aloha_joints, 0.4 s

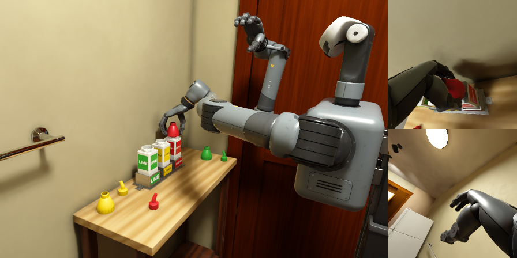R joints 55 13 18 133 92 -72 16, 368 -40 572, -4 95 -32, 12 32 94, 68, tips 17 4 124, 27 89 125, 6 89 125, -16 89 121. L joints 93 8 -75 53 54 -90 93, 698 -88 169, 0 0 -100, -86 -51 0, 49, tips 16 -14 124, 27 -80 125, 6 -81 125, -15 -74 121. Torso joints 614. Base. Camera 18 837 521, 51 -82 -28, -84 -54 4
[1.620, 0.141, -1.308, 0.921, 0.949, -1.574, 1.626, 0.52, 0.016, -0.014, 0.124, 0.027, -0.080, 0.125, 0.006, -0.081, 0.125, -0.015, -0.074, 0.121, 0.954, 0.231, 0.321, 2.324, 1.614, -1.248, 0.283, 0.71, 0.017, 0.004, 0.124, 0.027, 0.089, 0.125, 0.006, 0.089, 0.125, -0.016, 0.089, 0.121, 0.614, 0.000, 0.000, 0.000]

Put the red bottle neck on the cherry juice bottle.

[1.617, 0.139, -1.309, 0.919, 0.948, -1.571, 1.627, 0.36, 0.020, -0.034, 0.121, 0.026, -0.068, 0.123, 0.006, -0.074, 0.124, -0.015, -0.074, 0.121, 0.954, 0.231, 0.321, 2.324, 1.614, -1.248, 0.283, 0.72, 0.017, 0.004, 0.124, 0.028, 0.088, 0.125, 0.006, 0.089, 0.125, -0.017, 0.089, 0.121, 0.614, 0.000, 0.000, 0.000]
